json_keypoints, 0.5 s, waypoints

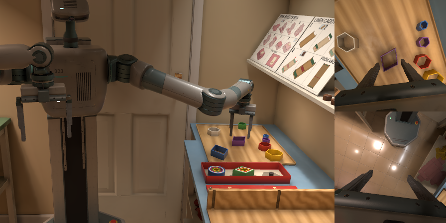R 509 -114 275, 0 0 -100, 0 100 0, 128. L 164 821 60, 0 0 -100, 57 82 0, 78. Base. Camera 1619 -95 694, -90 32 -30, 32 95 4
{"right": {"points": [509.4, -113.8, 394.5, 509.2, -187.8, 274.6, 509.3, -39.8, 274.5]}, "left": {"points": [163.8, 821.1, 180.4, 191.7, 861.4, 60.3, 135.4, 781.0, 60.4]}, "base": [0.0, 0.0, 0.000]}

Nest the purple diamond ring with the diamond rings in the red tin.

{"right": {"points": [509.7, -114.2, 394.3, 509.5, -188.1, 274.2, 509.6, -40.1, 274.3]}, "left": {"points": [154.9, 826.3, 180.7, 181.9, 866.9, 60.6, 127.0, 785.5, 60.8]}}
